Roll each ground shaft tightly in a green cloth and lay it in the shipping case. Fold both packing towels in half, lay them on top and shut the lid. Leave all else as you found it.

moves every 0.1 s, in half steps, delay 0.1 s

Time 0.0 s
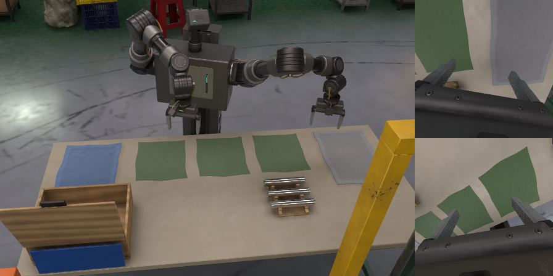C539 R485750580500600500402500521110e444658631 L642766612500600500598500479110e587675592

hold
B495500500
B483500500
B468500500
B454500500
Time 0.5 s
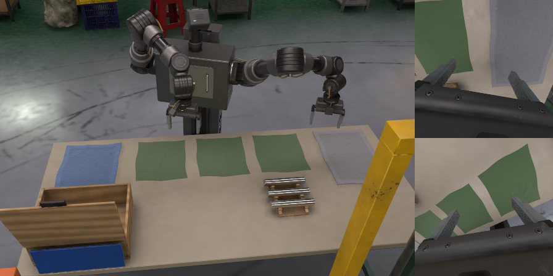C539 R486751583500600501402500521110e444658634 L643767615500600501598500479110e587675594

B447500500
B445500500
B449500500
B458500500
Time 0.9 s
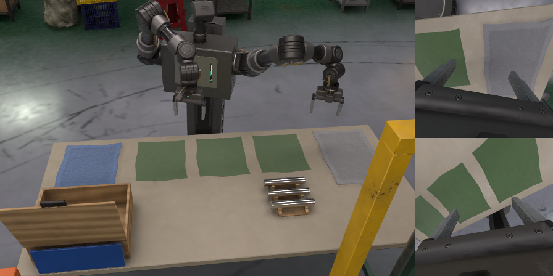C539 R491750607500600500402500521110e449658654 L648766639500600500598500479110e592675615

B472500500
B488500500
hold
hold
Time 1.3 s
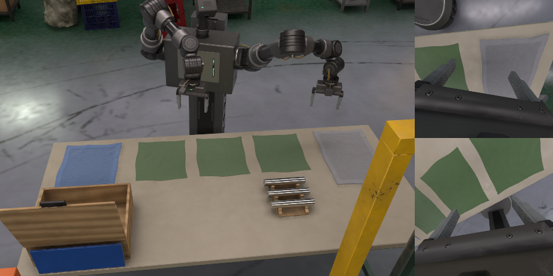C539 R493750617500600499402500521110e452658667 L650766649500600500598500479110e595675628

hold
hold
hold
hold
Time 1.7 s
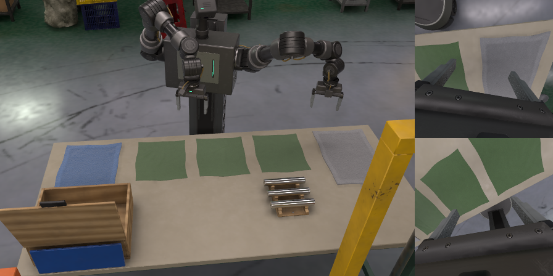C539 R493750616500600500402500521110e452658667 L650766648500600500598500479110e595675627

hold
hold
hold
hold
